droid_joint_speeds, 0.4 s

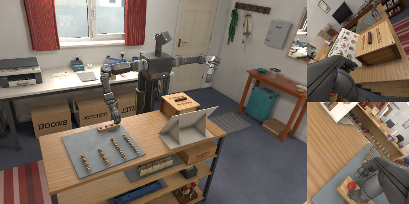R joints 108 97 -130 87 108 -34 -31, 421 -558 62, 0 0 -100, 99 17 0, 30, tips 13 18 105, 18 60 106, 3 60 105, -10 61 102, -23 63 92. L joints 107 84 -89 107 118 -76 -34, 434 337 298, 0 0 -100, -52 85 0, 81, tips 13 10 103, 18 -89 104, 3 -90 105, -11 -90 102, -24 -88 86. Torso joints 774. Base. Camera 1796 -1124 1079, -73 48 -48, 50 86 9

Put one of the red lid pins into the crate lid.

[-0.25, -0.04, 0.16, -0.01, 0.10, 0.08, -0.06, 0.63, 0.000, 0.000, 0.000, 0.000, 0.000, 0.000, 0.000, 0.000, 0.000, 0.000, 0.000, 0.000, 0.000, 0.000, 0.000, 0.00, 0.00, 0.00, 0.00, 0.00, 0.00, 0.00, 0.00, 0.000, 0.000, 0.000, 0.000, 0.000, 0.000, 0.000, 0.000, 0.000, 0.000, 0.000, 0.000, 0.000, 0.000, 0.000, 0.001, 0.000, 0.000, 0.000]
